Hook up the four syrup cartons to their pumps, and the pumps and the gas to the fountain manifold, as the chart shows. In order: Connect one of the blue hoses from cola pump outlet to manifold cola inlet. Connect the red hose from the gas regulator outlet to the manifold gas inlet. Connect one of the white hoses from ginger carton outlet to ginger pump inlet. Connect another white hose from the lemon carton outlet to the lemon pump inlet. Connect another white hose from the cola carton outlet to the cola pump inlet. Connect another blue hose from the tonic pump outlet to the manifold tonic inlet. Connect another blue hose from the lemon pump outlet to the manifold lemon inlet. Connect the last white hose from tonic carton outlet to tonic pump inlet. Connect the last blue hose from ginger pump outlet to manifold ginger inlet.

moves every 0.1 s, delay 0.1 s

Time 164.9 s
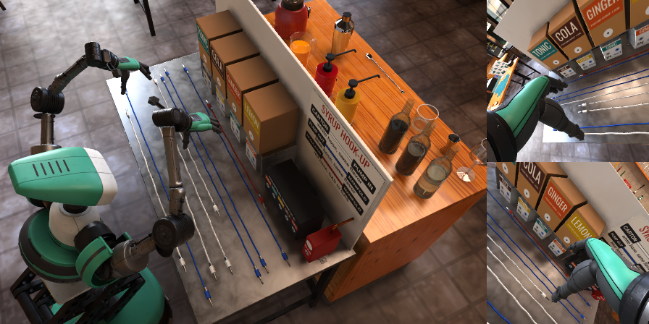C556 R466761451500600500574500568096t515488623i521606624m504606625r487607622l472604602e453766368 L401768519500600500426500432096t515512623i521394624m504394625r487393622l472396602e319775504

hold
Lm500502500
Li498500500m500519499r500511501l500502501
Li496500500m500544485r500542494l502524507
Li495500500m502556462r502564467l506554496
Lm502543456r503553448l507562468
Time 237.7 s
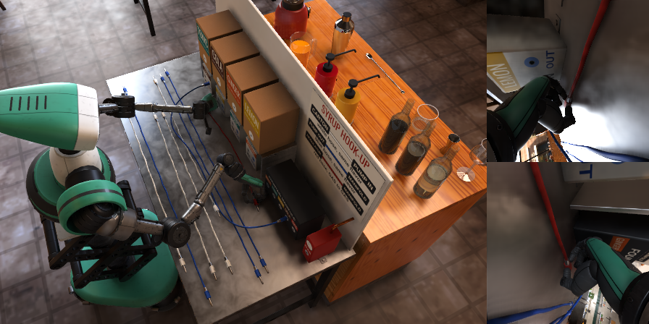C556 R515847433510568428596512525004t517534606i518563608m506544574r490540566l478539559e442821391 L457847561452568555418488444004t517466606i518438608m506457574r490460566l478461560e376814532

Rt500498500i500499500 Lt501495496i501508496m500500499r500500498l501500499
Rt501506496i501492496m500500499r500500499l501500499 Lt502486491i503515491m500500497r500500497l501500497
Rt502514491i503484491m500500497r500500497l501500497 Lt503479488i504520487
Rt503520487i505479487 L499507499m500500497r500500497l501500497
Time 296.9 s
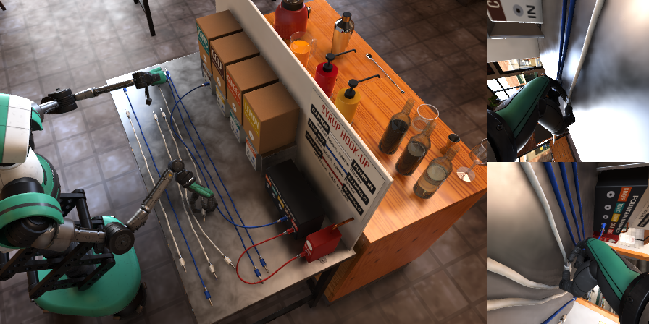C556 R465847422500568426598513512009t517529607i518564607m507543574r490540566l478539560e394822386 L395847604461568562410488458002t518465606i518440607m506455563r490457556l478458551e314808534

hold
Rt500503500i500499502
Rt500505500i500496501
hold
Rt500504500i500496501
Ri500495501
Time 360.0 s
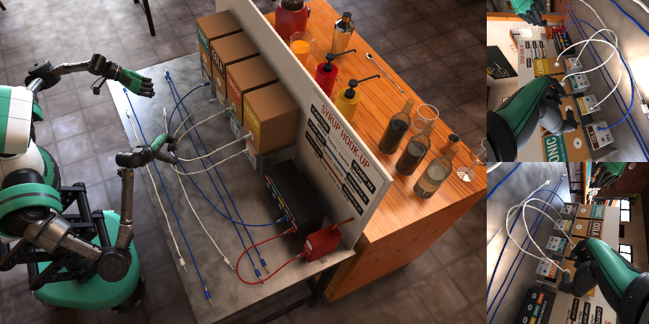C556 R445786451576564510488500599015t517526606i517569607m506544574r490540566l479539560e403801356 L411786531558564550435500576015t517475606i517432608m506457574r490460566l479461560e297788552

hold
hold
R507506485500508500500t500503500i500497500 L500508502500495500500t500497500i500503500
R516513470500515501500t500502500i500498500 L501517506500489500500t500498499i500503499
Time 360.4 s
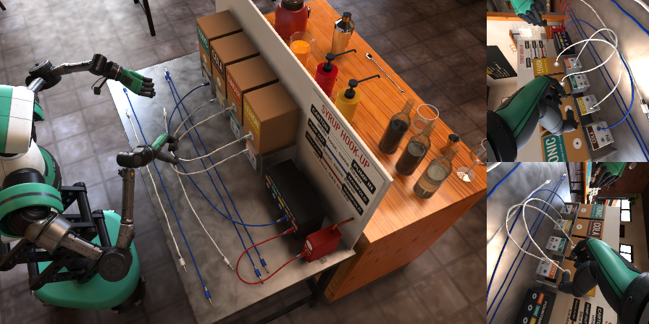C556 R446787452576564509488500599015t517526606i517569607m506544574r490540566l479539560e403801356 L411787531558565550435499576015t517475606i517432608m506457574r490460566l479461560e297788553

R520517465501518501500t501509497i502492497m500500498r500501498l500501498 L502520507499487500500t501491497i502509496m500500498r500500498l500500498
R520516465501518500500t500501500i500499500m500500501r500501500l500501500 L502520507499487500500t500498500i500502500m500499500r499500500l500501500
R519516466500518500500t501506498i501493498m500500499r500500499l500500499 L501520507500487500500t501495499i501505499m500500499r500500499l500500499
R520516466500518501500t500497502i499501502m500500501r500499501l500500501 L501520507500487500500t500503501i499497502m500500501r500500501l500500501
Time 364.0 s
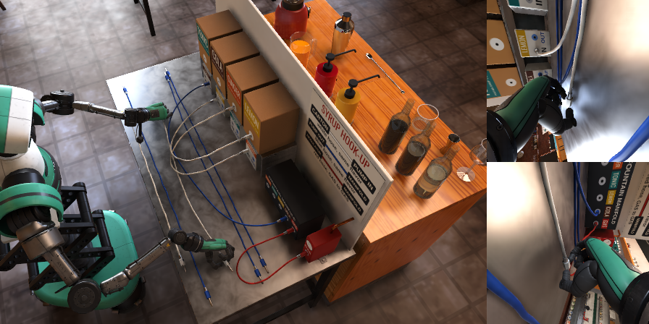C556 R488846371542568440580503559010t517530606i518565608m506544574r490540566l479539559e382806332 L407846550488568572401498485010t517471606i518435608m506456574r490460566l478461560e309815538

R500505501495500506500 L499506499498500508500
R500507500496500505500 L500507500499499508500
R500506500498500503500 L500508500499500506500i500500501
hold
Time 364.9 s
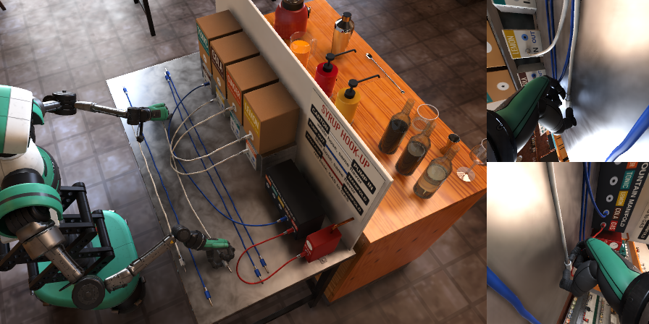C556 R488847371537568436580512559007t517532606i518564607m506544574r490540566l479539559e385807335 L407847550481568571402488485008t517469607i518436607m506456574r490460566l478461560e312815537

Lt500498500i500504501
Rt500501500i500495500 Lt500503500
Rt501501498i501496498 Lt501495496i501507497m500500499r500500499l501500499
Rt502510494i503489494m500500497r500500497l500500498 Lt502485491i503515492m500500497r500500497l501500497
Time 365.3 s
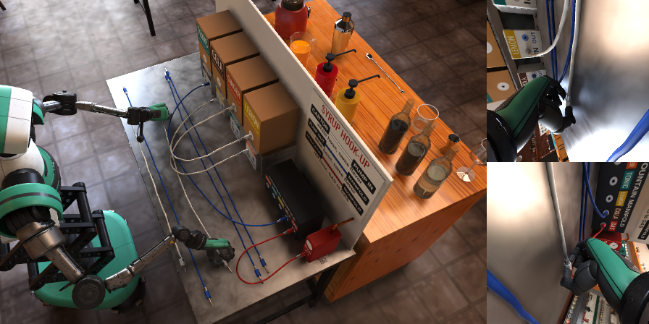C556 R488847371537568436580512559003t517534607i518562608m506544574r490540566l479539559e385807335 L407847550481568571402489485005t517467607i518438608m506456574r490460566l478461560e312815537

Rt503518488i504482488l501500497 Lt503478487i505521487
Rt503520488i504481489m500500497r500500497 Lt503480488i504519489m500500497r500500497
Rt502520487i503481489m500500497r500500497l501501497 Lm500500497r500500497l501500497
Rm500500497r500500497 Lt503480488m500500497
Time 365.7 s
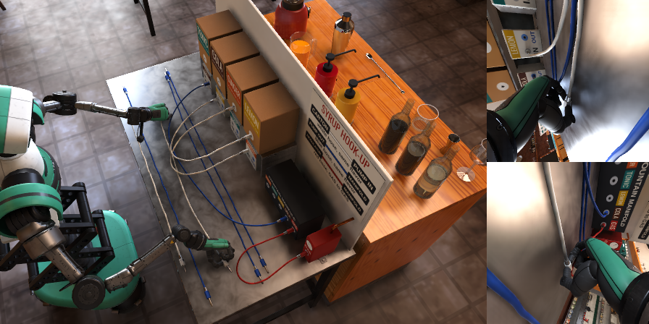C556 R488847371537568436580512559002t518535606i519560606m506544571r490540563l479539557e385807335 L407847550481568571402488485002t518465605i518440606m506456571r490460563l479461557e312815537

Rm500500497r500500497l500500498 Li504519489m500500497r500500497
Rm500500497r500500497l500500498 Lt503480487i504520489m500500497r500500497l500500498
hold
R499504500m500500497r500501497l500501498 L498507500m500500497r500499497l500499498
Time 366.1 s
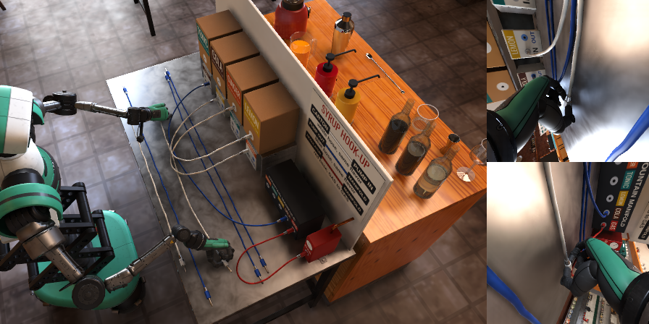C556 R488847371537568436580512559002t518535606i518560607m506544567r490540560l479540554e385807335 L407847550481568571402488485002t518464606i518439606m506456567r490460560l479461554e312815537

R499495501 L499498499
R498484502 L499487498
R495471502499499499500t502519487i503482489m500501498r499501499l500501498 L498473495501500500500t502479485i504521487m500499498r499499499l500499499
R489464501499498498500t501515490i502486492m500501498r499501498 L495464491503501499500t501482488i503517490
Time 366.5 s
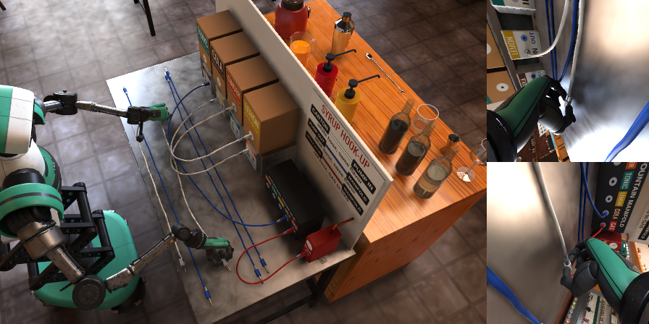C556 R487845371536568436580513559002t518535606i519560607m506544565r491541557l479541552e385806334 L407845550479568571402486485002t519465607i519440607m506456564r491459557l479460552e312814537

R482459500499498496500t500510494i501490495m500501497 L491458487504502499500t500486492i502514493m500499498r500499498l500499498
R478456500498497495500t501510493i500489494r500501499 L488453485505503498500t501488493i502512494m500499498r500499499l500499499e500488509
R478453500498496495500t502512492i497488493m500500499r500502500e492465477 L487451485506503497500t501486491i503514492m500499499e501486509
R479451499498497494500t503515491i501485492m500500501 L487450486506503497500t501483489i503516490r499498500
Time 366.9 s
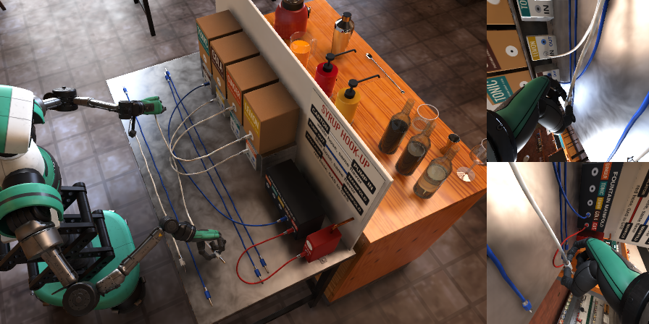C556 R480827372543564436578510562002t517535606i520560607m506545562r490542555l478542551e383797327 L404827544484564575401490487002t518465607i518440608m506455562r490458556l478459551e313810540

R481450498498497494500t503517489i502484490 L488449489505503498500t501481487i503518488m500500501
R483451497498496495500t503521486i504481488 L489450490505503498500t502478485i505520486
R485452498498496495500e487417488 L490453491506503498500
R486454499499497495500t502522485i503480487e482421495 L491455493506503498500i504521486
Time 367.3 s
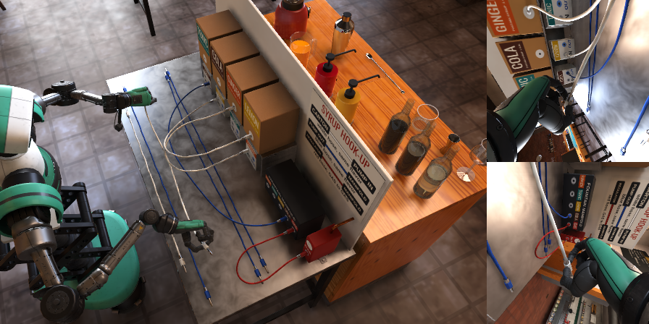C556 R472806371552558437575505566002t518535606i519559607m506545563r490543556l478542551e379775318 L398805539490558581400495492002t518465607i519440608m506455562r490457556l478458551e315805543

R486453497499497495500 L491455494505503498500t502479486i504520487
R485452496499497495500 L490454493505503498500t501483489i503516490m500500499r500500499
R488460496499497495500t502521487i503481489 L493462494504502498500t501488493i503512494r500499499l500499499
R494481497t503523485i504480487 L496482496t500490494i501511495
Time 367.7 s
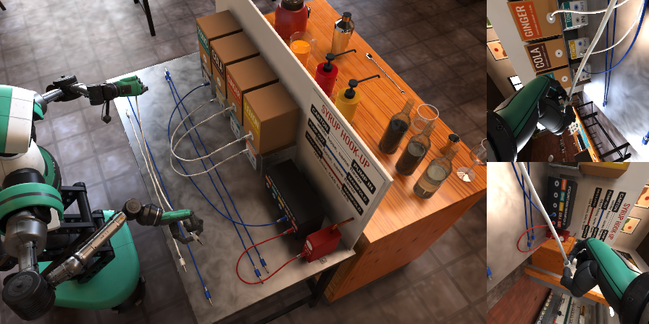C556 R466785371560551439571501570002t518535606i519559608m506545563r490543556l478542551e369747317 L394785536496551586400499496002t518465607i519440608m506455562r490457556l478458551e319799545

Rt502521486i503481488 Lt501490494i500511494
Rt502517489i503485491m500500499r500500499 Lm500500501l500501501
Rt501513493i502489494m500501498l500501499 Lr500501500
Rt501511494i502490495m500500499
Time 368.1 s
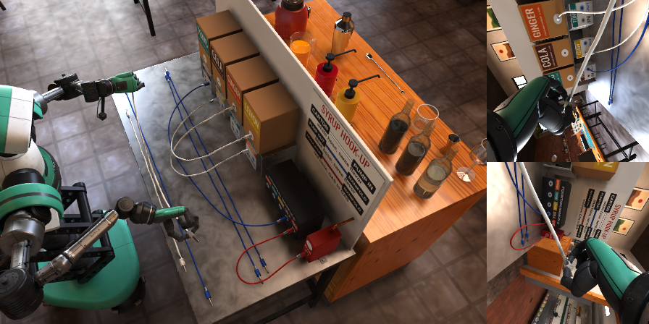C556 R465780370562550439570500571002t518535607i518559608m506545562r490543556l478542551e365743317 L393780535497550586400499497002t518465607i519441608m506455562r490456555l478457550e321798545

hold
Rm500500501l500499501 L499500500
hold
hold
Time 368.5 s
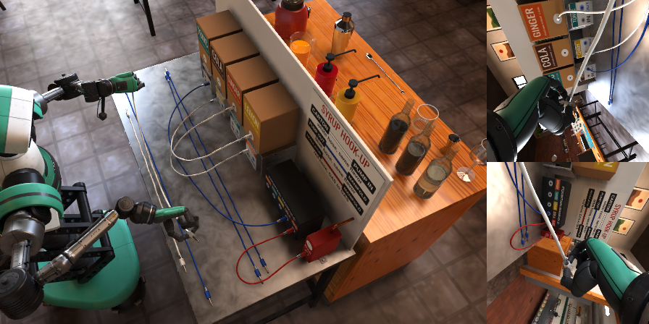C556 R465780370562550439570500571002t518534607i518559608m506545561r490543555l478543550e366743317 L393780535497550587400499497003t518465607i519441608m506455563r490457555l477458551e321798545

hold
B504505500
B510512499
B518521499
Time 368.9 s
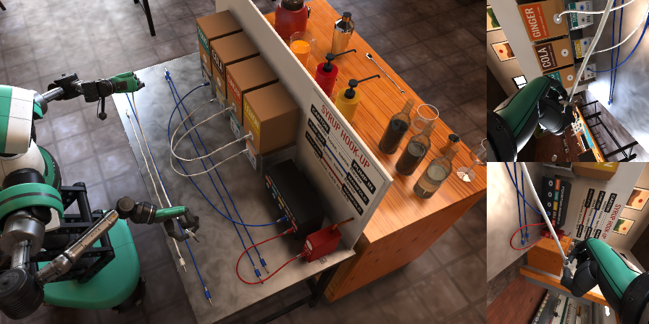C556 R465780370562550439570499571003t518534607i519559608m506546562r490543555l478542551e366743318 L393780535497550587400500497003t518465607i519441608m506455563r490457555l477458551e321798546

B524528499
B530535499
B534540498
B537544498
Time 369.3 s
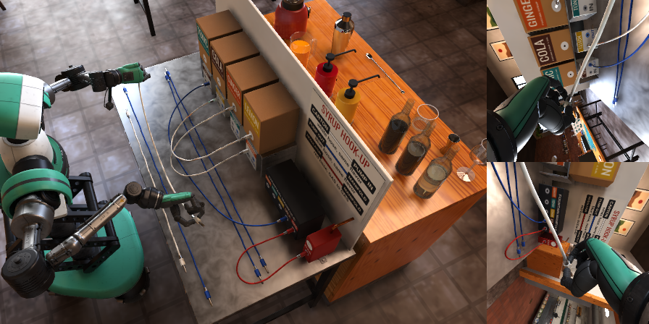C556 R469780385562550439571499571003t518534607i519559608m506546562r490543555l478542551e370743332 L398780551497550587400499497003t518465607i519441608m506455563r490457555l477458551e326798560

B538545498
B538545498
B537543498
B534539498
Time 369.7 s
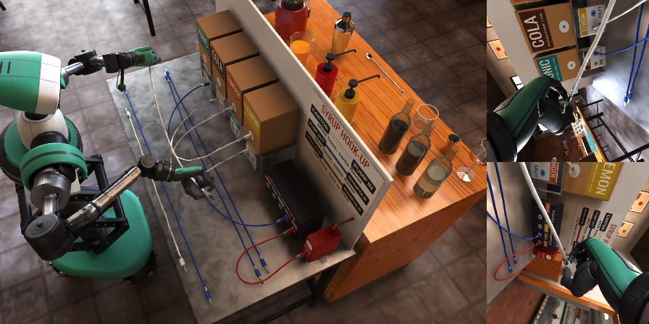C556 R476780409561550439571500570003t518534607i519559608m506546562r490543555l478542551e376743356 L406780575498550586400499498003t518465607i519441608m506455563r490457555l477458551e334798585

B529534499
B523528499
B517520499
B510511500
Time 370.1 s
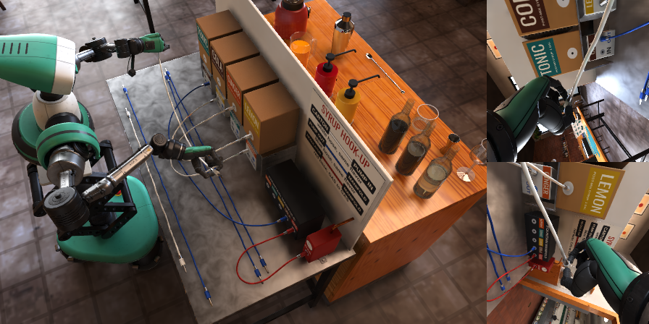C556 R482780427561550438571500570003t518534607i519559608m506546562r490543555l478542551e382743375 L413781594498550586400499498003t518465607i519441608m506455563r490457555l477458551e340798603

Lt503489494l501500500
hold
hold
hold
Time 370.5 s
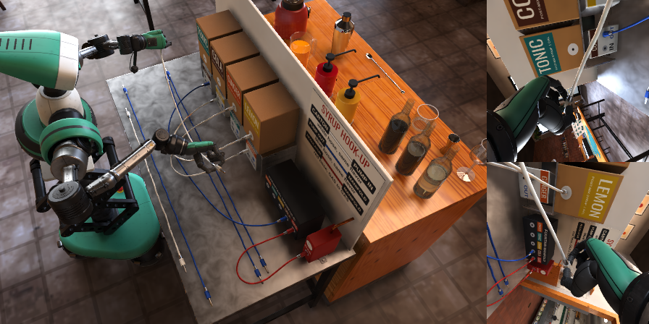C556 R483780430561550438571500570003t518534607i519559608m506546562r490543555l478542551e383743378 L414780597498550587400499498003t519465607i519441608m506455563r490457555l478458551e341798607

hold
hold
hold
hold
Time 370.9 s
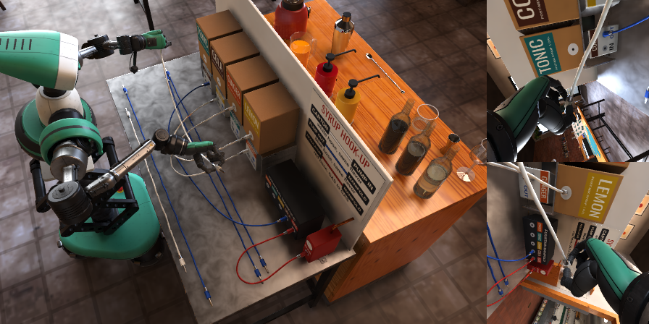C556 R483780431561550438571500570003t518534607i519559608m506546562r490543555l478542551e383743378 L414780597498550586400499498003t519465607i519441608m506455563r490457555l478458550e341798607

hold
hold
Re502512496
Re505524493
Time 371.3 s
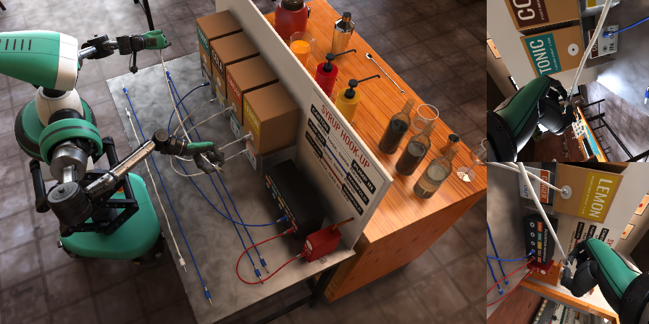C556 R483780430561550438571500570003t518534607i519559608m506546562r490543555l478542551e383743378 L413780597498550587400499498003t519465607i519441608m506455563r490457555l478458550e341798607

Re506527494
Re506525496
Re505521497
Re504517498
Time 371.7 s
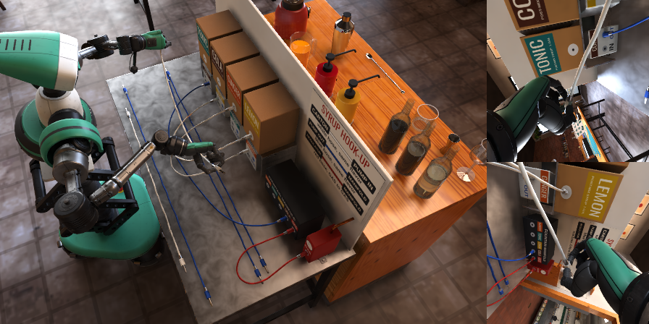C556 R483780430561550438571499570003t518534607i519559608m506546562r490543555l478542551e385754376 L413780596498550587400499498003t519465607i519441608m506455563r490457555l478458550e341798607

R499500500e503514499
Re503511500
R500500500
hold
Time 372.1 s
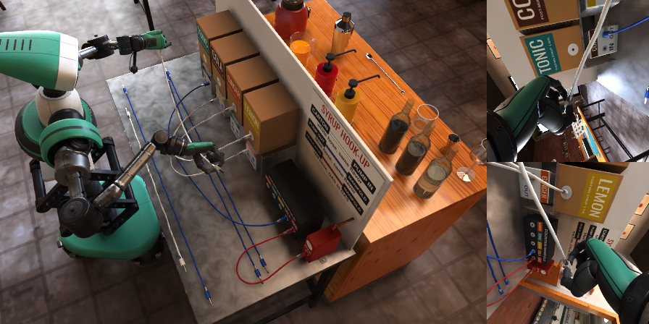C556 R483780430561550438571499570003t518534607i519559608m506546562r490543555l478542551e386760375 L413780597498550587400499498003t519465607i519441608m506455563r490457555l478458550e342798607

hold
hold
R493496521501493501500 L506499495499507500500
R486493542501487502500 L512499489497513499500
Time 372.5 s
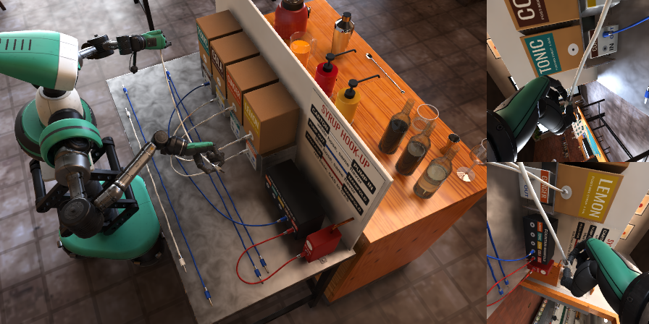C556 R483780431561550439571500571003t518534607i519559608m506546562r490543555l478542551e386760375 L414780596499550586400499500003t519465607i519441608m506455563r490457555l478458550e341798607

R483492551501485503500 L514500488496515499500t501488494
R484492551501484503500 L514502489496516499500t501486492i502513492
R485492550501484502500 L513504491497516499500t501483490i502515490
R485492549501484502500t502511494r500500501l501500500 L511507492497516499500t502482489i501517488
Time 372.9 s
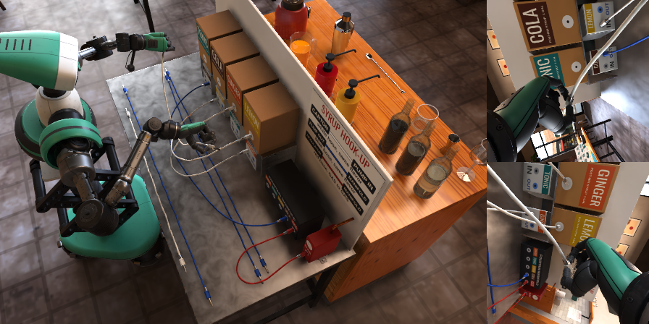C556 R476777454572553456552501585003t518534607i519559608m506546562r490543555l478542551e395767378 L421781591519554582403501523002t519465607i524441608m506455563r490457555l478458550e340799607

R484492550501484503500e530519521 L509510495496516499500t503480487i499519486
R485492550501484502500e531518527 L508514497496516500500t504478485i502521485
R485493550501484502500e530516529 L507517498496516499500t503477485i504520486
R486495550501484503500 L507518499496516499500
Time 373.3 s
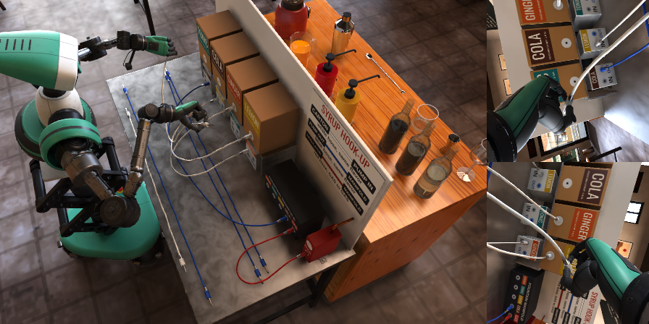C556 R469773476579556474530501595003t518534607i519559608m506546562r490543556l478542551e408776388 L426786588538558572411503545003t520465607i518441607m506455563r490457555l478458550e332802608

R486497550501484503500t502513493i502489494 L506518499496516499500
R487499550502484502500 L506519499496516499500
R487502549502484502500t502515492i502487493 L506520499497516499500
R488503550501484502500t502517490i502485491 L507519500497515499500
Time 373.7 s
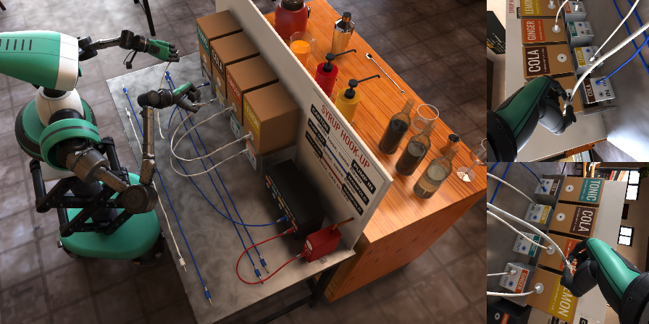C556 R464773499580559494507500600003t518535607i519559608m506546562r490543556l478542551e420782402 L429795587555561558424507565003t519465607i518441608m506455563r490457555l478458550e320803610

R489505550501484503500t502519488i503483489 L507519500496515499500
R489507550501484503500t502517490i503485491 L507519500496516500500
R489507550502484502500t502519488i501483489 L507519500497516500500
R489507550502484502500t503521486i502481487 L507519500496516499500
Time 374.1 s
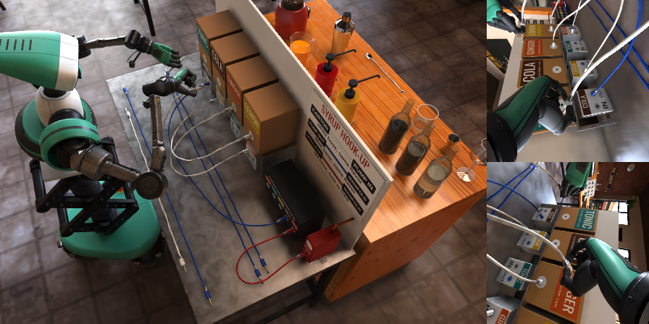C556 R459775522577562514483499599002t518535607i519559608m506546562r490543556l478542551e427786418 L433803586566563540441510580003t519465607i518441608m506455563r490457555l478458550e313801611

R489507550501484502500t504523485i504480486 L507519500496515499500
R490507547501485502500 L506517501497514499500
R494504529502491501500 L504510500498509499500t502479486i504519487
Rt503523484 Lt502481488i504517489
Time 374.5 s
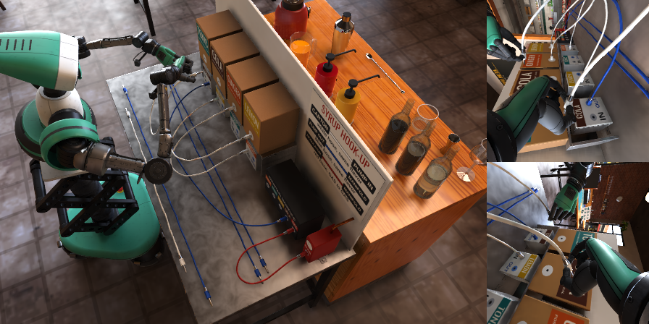C556 R454778543570564531462497592002t519535607i518559608m506546562r490543556l478542551e430788433 L436811586574563522460515590003t519465607i518441608m506455563r490457555l478458550e312802610

Rt502521485i504481487 L500499498500501500500t501485491i503513492m500500499r500499499
Rt501517489i503485491r500500499 Lt500489494i502510495
Rt501513493i502489494m500500499r499501498l500501499
Rt501511494i501490495r500500499 Lr500500501
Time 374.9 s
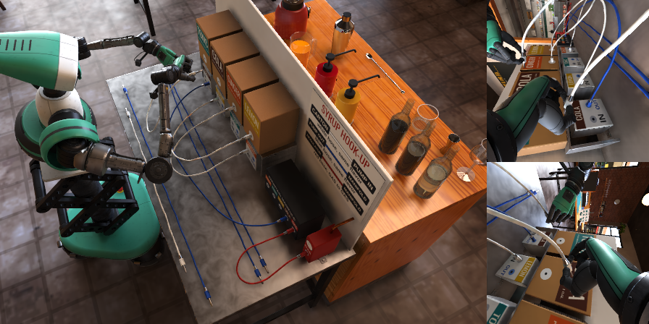C556 R454778543570564532461496592002t519535607i519559608m506546562r490543556l478542551e430789434 L437811585575563521461516591003t519465607i518441608m506455562r490456555l478458550e313803610

hold
Rt501511493m500500501l500500501
R503508501499499503500 L502508502499501502500
R508522505497497507500e499502502 L507522506498503506500
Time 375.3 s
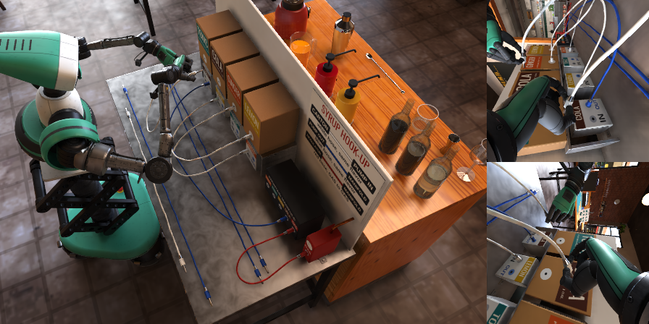C556 R454779544570564532461496592003t518534607i518559608m506546562r490543555l478543550e430789434 L437811586574564521461516591003t519465607i519441608m506455562r490456556l478458551e313803610

R512533508495496509500 L512533509497504509500
R513536509495495510500 L513536509496504509500
R512534508496496509500t501513493i502490494r500500501l501499500 L513533509497504508500
R512527507497497507500t502515491i503487492 L512526508498503507500
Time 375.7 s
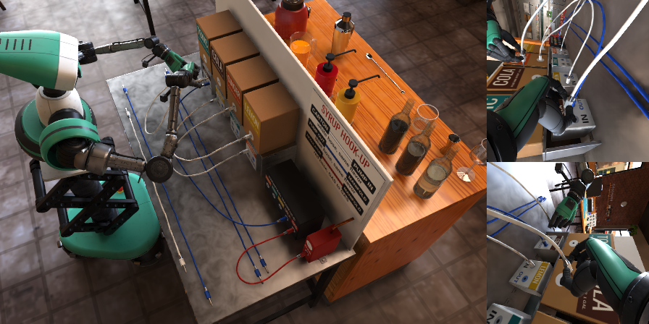C556 R459793547558575531456497590003t518534607i518559608m506546562r490543555l477543551e429791436 L441826589567573513465516592003t519465607i519441608m506455562r490456556l478458551e320807607

R512519506498498505500t501514492i502488493 L512519507499502505500t501488493i501511493m500500501
R512512506t501511494i502491495 L512512506t501486492i502513492
R510507504 L510506504t501489494i502510494
R504502502500500500500
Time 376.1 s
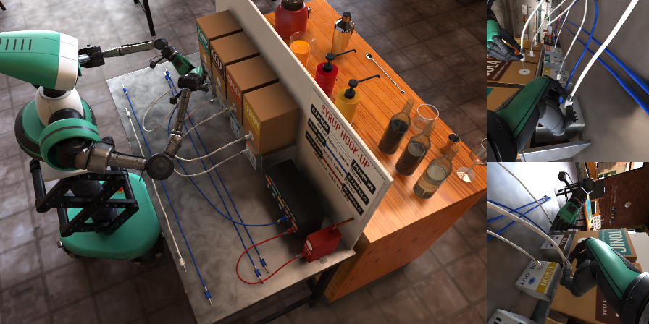C556 R464801550553579531454496589003t518534607i518559608m506546562r490543556l478542551e429793440 L447834592563577510467515593002t519465607i520441608m506455562r490456556l478458551e328810604

hold
hold
hold
hold
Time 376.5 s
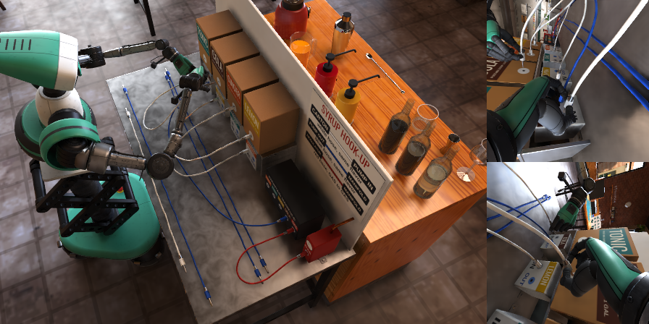C556 R464801550553579531454496589003t518535607i519559608m506546562r490543556l478542551e429793441 L447834592563577510467515593003t519465607i520441608m506455563r490456556l478458551e329810604

R504500500 L503499503
R508500501 L506499504
R509499502 L508500504
R508499503 L508500504
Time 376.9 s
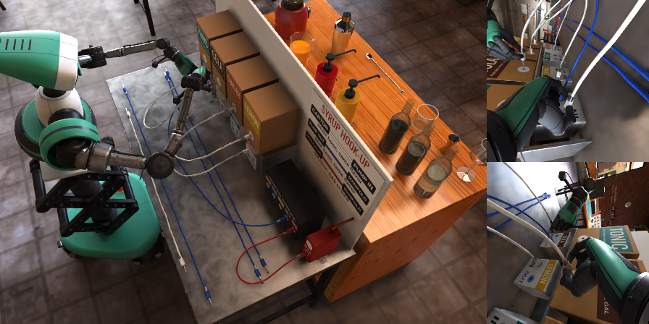C556 R467801550553579531454496589003t518535607i519559608m506546562r490543556l478542551e429793442 L449834593563577510467515593003t519465607i520441608m506455563r490456556l478458551e331810604

R508499503 L508499504
R507499503 L507499503
R504499502 L505499502
hold
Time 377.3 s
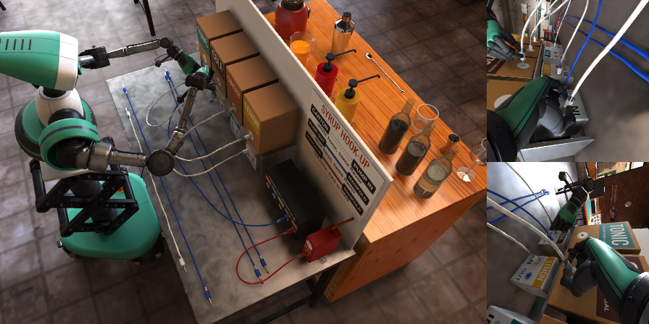C556 R470801552553579531454496589003t518535607i519559608m506546562r490543556l478542551e429792444 L453834595563577510467515593003t519465607i520441608m506455563r490456556l478458551e335810603

R500500500
hold
R500500500500500499500 L499500500500499499500
R499500500502502496500 L499500500501498496500
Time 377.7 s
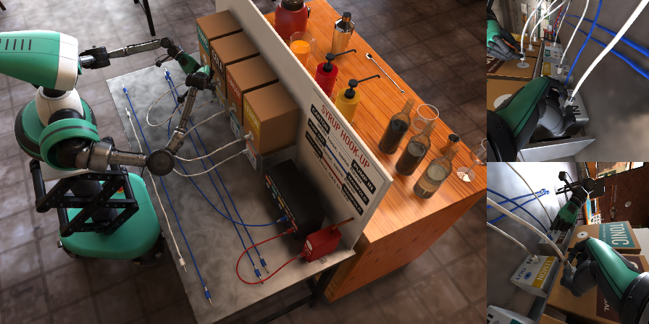C556 R470801552553579531454496589003t518535607i519559608m506546562r490543556l478542551e429792444 L453834595563577510466515593003t519465607i520441608m506455563r490456556l478458551e335810602

R499500500504504492500 L499499500503497492500
R499500501505505489500 L498499500504496489500
R499500501504505490500 L498499499504496489500
R499499501503504494500 L499499500t502488493i501512493
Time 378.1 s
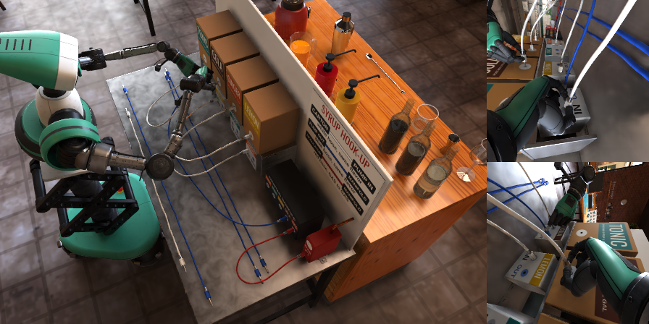C556 R470802552564570531459497591002t518535607i520559608m506546562r490543556l478542551e429794441 L453834595571568517464515592002t518465607i520441608m506455563r490456556l478458551e330812602

R501499501501503499500 L501499501501499498500t502486492i501514492
R504500501499501502500 L503500502500499501500t502488493i501511493
R506499502499500503500t502512494i501489494 L505500502499500503500t502486492i501514492
R508499503499500502500t502514492i501487492 L507500503499500503500t501489495i498511494r500500499
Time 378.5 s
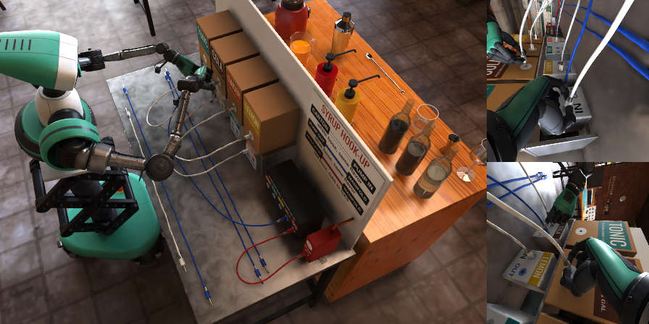C556 R471801553565569530461497592003t518535606i520559608m506546562r490543556l478542551e428795441 L453834595573566518463515592002t519465607i521441608m506455563r490456556l478458551e329813602

R510501504t502517491i502485491 L509500505t502487494i501513493
R509501503t502519489i503483490 L507501505t501485492i503514492
Rt501521487i504482488 Lt501483490i504516490
Rt502523485i505480486 Lt501481488i504518488
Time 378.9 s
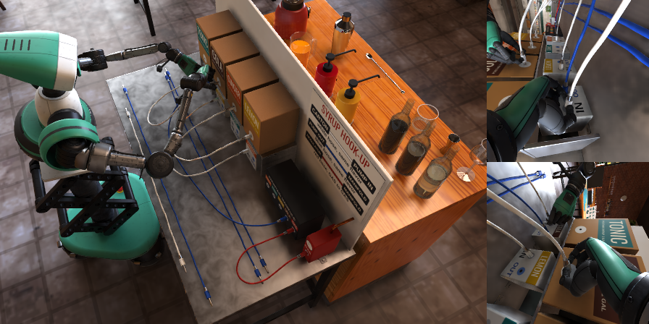C556 R473801554564570530461497592003t520534606i518559608m506546562r490543556l478542551e429794443 L455833596571568518463515592002t520465607i518441608m506455563r490457555l478458551e332813601

Lt501479486i505520486
Lt501478486i505521486
Rt501518490i503484491 Lt501483490i504517490
R503501500t500506497i501494497 L501501502t500494497i501506497
R502501500t500499500i500501500 Lt500501500i500499500
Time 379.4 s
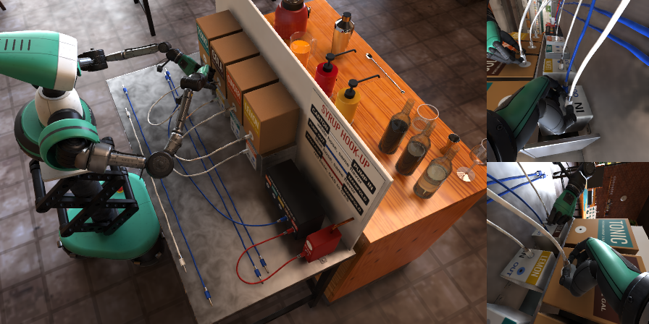C556 R473801554565570530461497592003t520535606i518559608m506546562r490543556l478542551e429794443 L455833596571568518463515592002t520465607i518441608m506455563r490457555l478458551e332813601

Rt500498500 L500501502t500502500
R501501500t500497500i499502500 Lt500503500i500498500
R499501500499500499500t500497500i499503500 L499500500501500500500t500503501i500498500
R498500499499500497500t499494500i499507500m500499502r500499501l500499501 L498500499503500499500t499506501i499494500m500501502r500501501l500501501
